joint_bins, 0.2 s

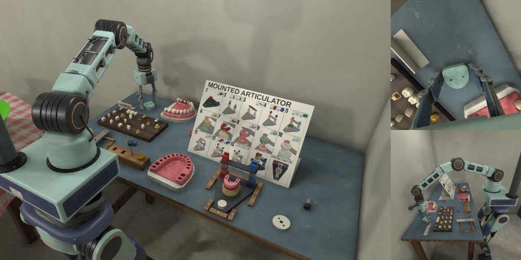R joints -17 66 4 56 -5 58 -49, 656 204 868, 0 -1 -100, 93 -36 1, 64. Torso joints 415. Base. Camera -387 -623 1586, 73 39 -56, 47 -88 1

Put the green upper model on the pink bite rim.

128 128 128 128 128 128 128 98 128 128 128 128
